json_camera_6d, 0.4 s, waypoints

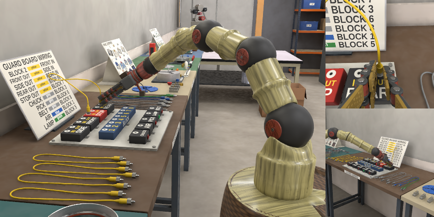R -270 -47 1636, -81 52 27, 14 -28 95, 12. Base. Camera 1322, 1 -96 -27
{"arm": {"position": [-0.270, -0.047, 1.636], "rotation": [-0.570, -0.807, -0.158, 0.137, -0.282, 0.949], "gripper": 0.012}, "base": [0.000, 0.000, 0.000]}

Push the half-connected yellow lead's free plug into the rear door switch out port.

{"arm": {"position": [-0.271, -0.049, 1.636], "rotation": [-0.585, -0.797, -0.148, 0.139, -0.278, 0.950], "gripper": 0.000}, "base": [0.000, 0.000, 0.000]}
